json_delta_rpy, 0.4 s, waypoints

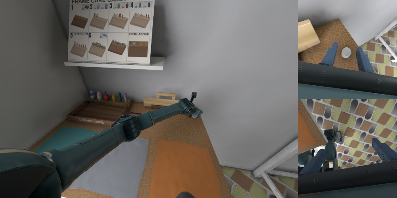R 255 -352 180, 0 1 -100, 0 -100 -1, 110. L 685 -109 41, 65 -41 -64, -54 -84 -1, 44. Base. Head 18 33. Camera 114 27 475, 80 26 -55, 31 -95 0

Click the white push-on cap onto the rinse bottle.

{"left": {"position": {"x": 0.6, "y": -1.0, "z": -7.2}, "rotation": {"roll": 0.0, "pitch": 0.0, "yaw": -0.5}}}
